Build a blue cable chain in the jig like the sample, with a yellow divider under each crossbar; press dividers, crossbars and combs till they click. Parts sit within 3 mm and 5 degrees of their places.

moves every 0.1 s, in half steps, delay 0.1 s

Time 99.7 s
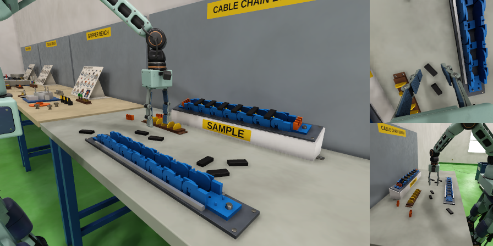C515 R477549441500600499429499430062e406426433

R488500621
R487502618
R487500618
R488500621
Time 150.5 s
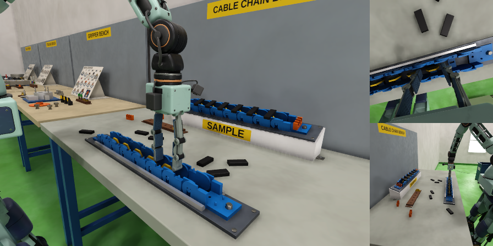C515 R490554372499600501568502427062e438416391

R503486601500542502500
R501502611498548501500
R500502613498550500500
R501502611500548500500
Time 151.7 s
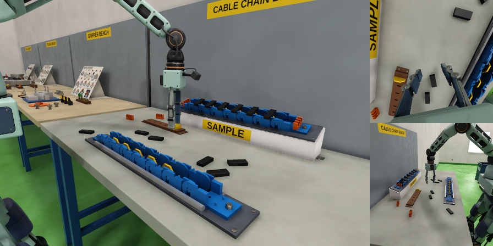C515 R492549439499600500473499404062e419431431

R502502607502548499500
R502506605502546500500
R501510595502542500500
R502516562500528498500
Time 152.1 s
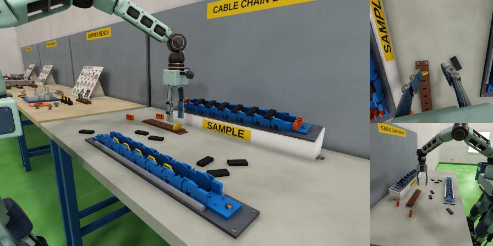C515 R493549463499600500440499420062e417442439

R502518533502516499500
R501512515
hold
R500500498
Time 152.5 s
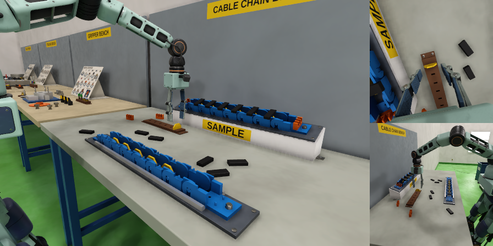C515 R493553473499600500429500429062e418449442

hold
hold
hold
hold
R504520499
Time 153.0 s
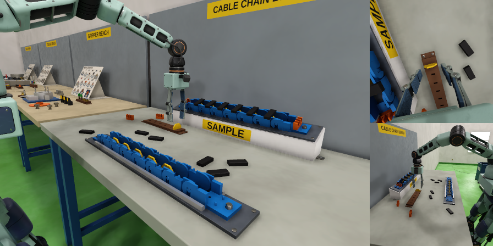C515 R493553472500600500429500429062e417449442

R509540498498502500492e508530508
R507548497e508534510
R502542500500500500500e506528508
R500524500e503512503
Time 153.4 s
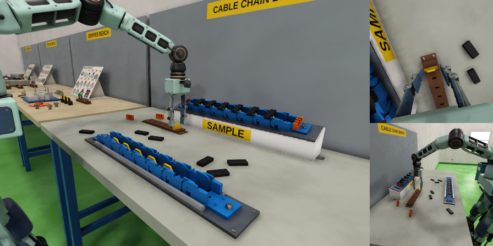C515 R494561472500600499429499430054e419455444

hold
R500500500
R500500500500500500460
R500500500500500500460
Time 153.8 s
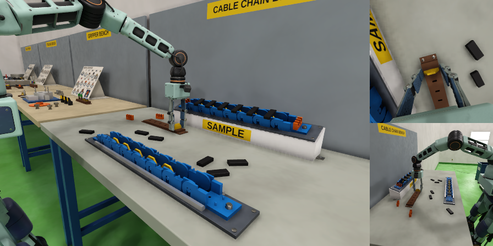C515 R494563472500600500429500430054e420455444

R500500500500500500460
R500500500500500500460
R500502500500500500490
R500502500500500500490
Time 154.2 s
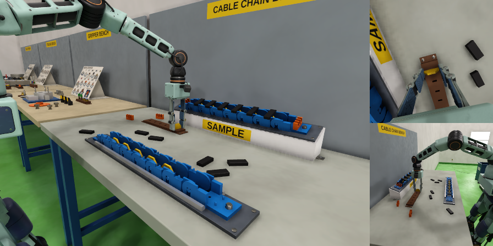C515 R494563472500600500429500430045e420455444

R500502500500500500490
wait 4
R500486500
R501470494500498500500
R504458466500486500500
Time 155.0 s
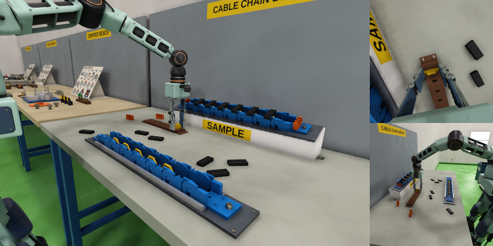C515 R494562472500600500429500430044e419455444

R506462432500472500500
R509472408500464500500
R508484397500462502500
R508490397500460502500e514456464
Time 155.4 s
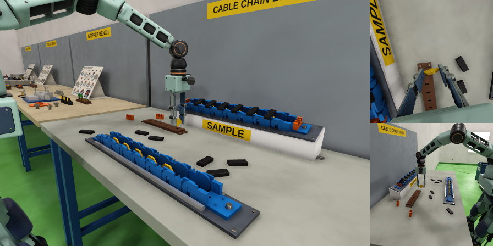C515 R496554459500600500443501418044e419443439

R508488393498458500500
R508488393498458500500
R509490397498458501500
R510490396498458501500
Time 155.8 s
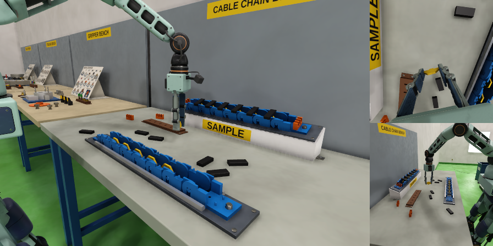C515 R497552436500600501471501404044e423433430

R508490397500460500500
R508488395500460500500
R510488394498458500500
R510490396498458501500e524478450
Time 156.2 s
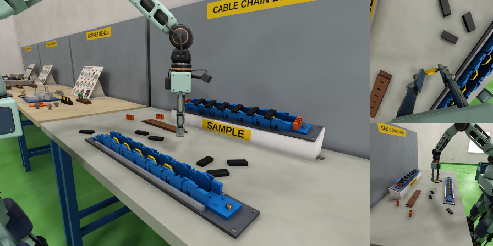C515 R498549413500600501502501400044e429425418

R508490395498460501500e524482450
R508490393500458500500e524482442
R508490395500458500500
R508488393498458500500
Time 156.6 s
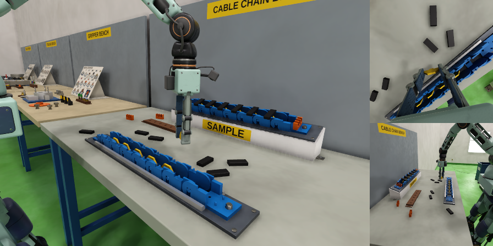C515 R500547390499600500533501406044e434420405

R508490395498458500500
R508498395500460500500
R509510401500462500500
R506538432498474500500
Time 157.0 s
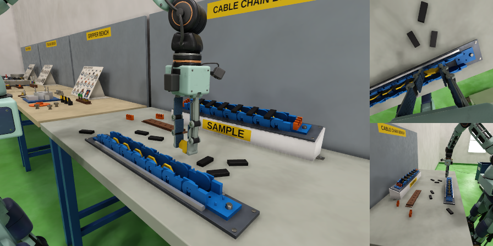C515 R501546367499600500560501420044e439418391

R503564468498488500500
R502558492498496500500
R500536498
R498514500
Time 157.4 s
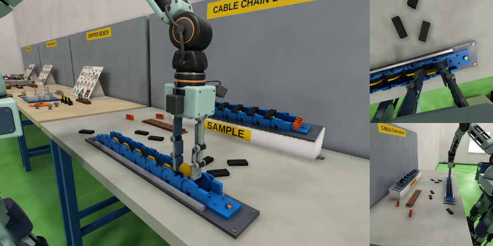C515 R502557358499600500570501429044e447424385

R500504500
hold
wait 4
R500502500500498500500
R500504502
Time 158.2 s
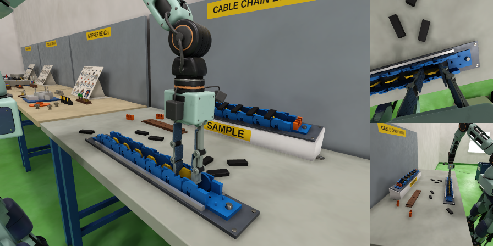C515 R502558358499600500570500429044e448424385

R500510502
R500514502
R500514500
R500516500
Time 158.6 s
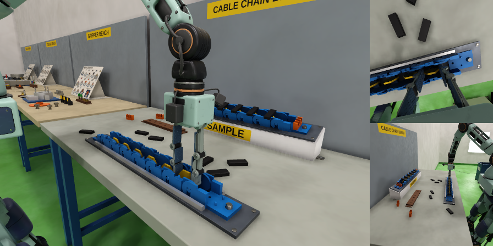C515 R502560358499600500571500429044e449425385

R500518500e510512502
R500518500e510512502
R500520500e510512502
R500518500e508510502
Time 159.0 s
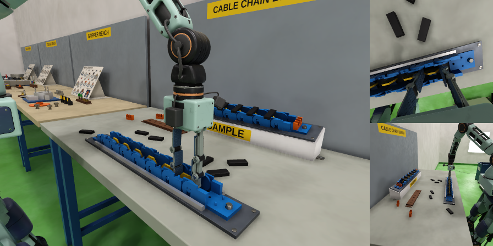C515 R502561358499600500571500429044e450426385

R500504500e500502502
R500492500e496496501
R500490500e496494501
Re498498501
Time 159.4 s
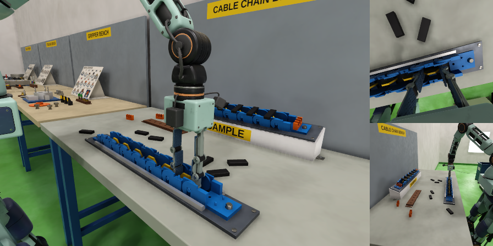C515 R502561358499600500571501429044e449426385

hold
hold
hold
R500502500
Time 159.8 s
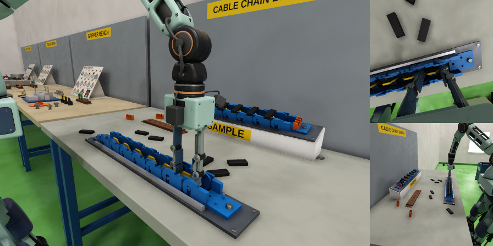C515 R502560358499600500571500429044e449426385

R500506502502500500512
hold
R500500500
hold
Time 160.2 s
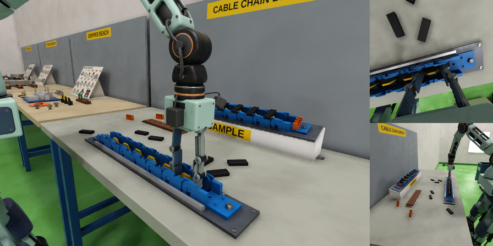C515 R502561358499600500571501429056e449426385

hold
hold
R500484500
R498466501500500500482
R490446516500506500500
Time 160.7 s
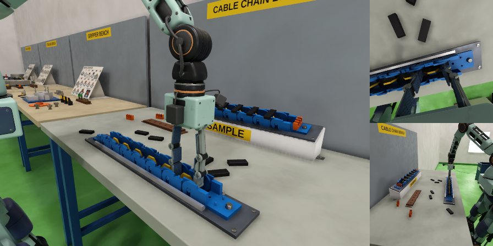C515 R502559358499600501571501429056e449425385

R484438535498512500500
R470456567498522500500
R458482591500530502500
R454498600500534502500e456488564
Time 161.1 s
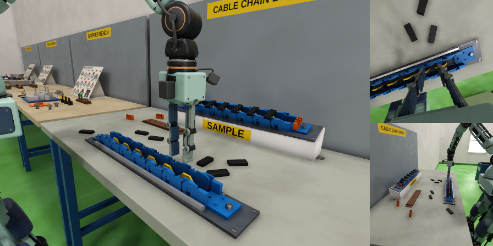C515 R497548369500600500561500421039e440418390

R454502600500536500500e454492563
R454502602502536500500e453494559
R454502600502534500500
R454502602500534502500
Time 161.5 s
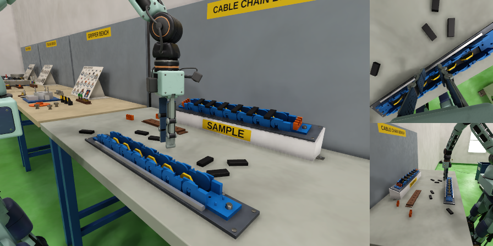C515 R488548390500600500538500408039e429415403

R454502602500534502500
R454502600502534500500
R452502600502536500500
R452500602502536500500
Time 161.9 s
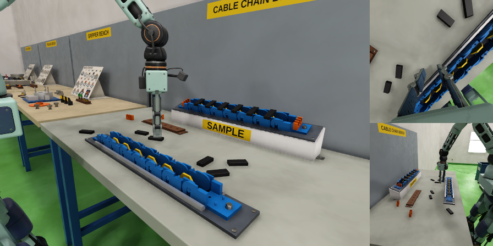C515 R476549415500600500510500400039e415415417

R454500600500534500500e444514548
R454502600500534500500e444518548
R454502600502534500500e446520545
R457500599502534500500
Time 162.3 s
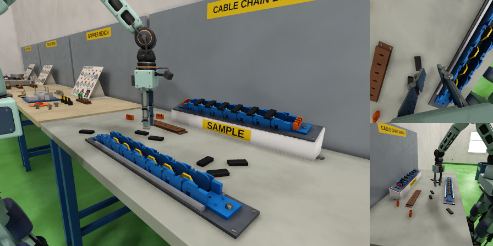C515 R467549437500600500484500401039e403419427

R452502600502534500500
R455506594502532500500
R460512583502530500500
R475518554500520500500
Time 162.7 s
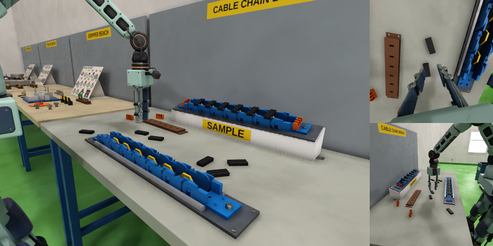C515 R458550458500600500460500408039e392425435

R488520526500510500500
R496514509
hold
hold
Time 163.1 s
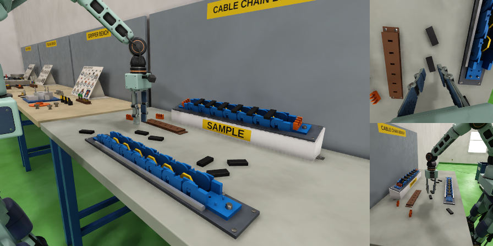C515 R456553461500600499456500410039e391427438

hold
hold
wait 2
R502512500
R504526501
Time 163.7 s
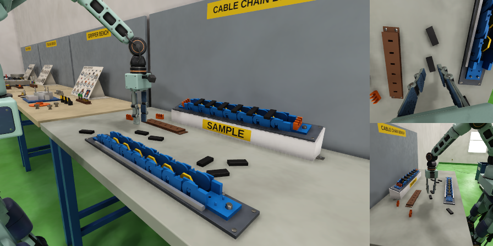C515 R456553461500600500456500410039e392427437

R504542499
R504550499502502500492
R502542499e513526515
R502530499500500500500e506520512
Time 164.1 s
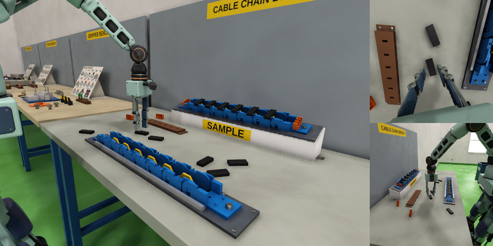C515 R457561461500600500455500411037e395431440

R500514500
hold
hold
R500500500500500500469
